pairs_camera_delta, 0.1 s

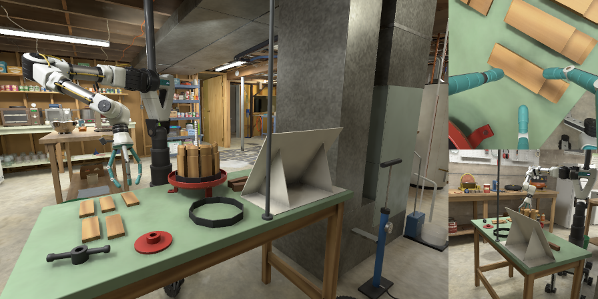R -379 133 871, 20 98 -10, -47 18 86, 61, tips 0 -37 200, 32 19 199, -32 18 200. Base. Camera 342, -1 -98 -18

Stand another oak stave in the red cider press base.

position x=-7 y=+19 z=+3 rotation rx=-1.6 ry=-3.2 rz=+0.0 grip=-1 thumb thumb_x=+0 thumb_y=+0 thumb_z=+0 index index_x=+0 index_y=-1 index_z=+0 middle middle_x=+0 middle_y=+0 middle_z=+0 | base forward=+0 left=+0 turn_left=+0.0
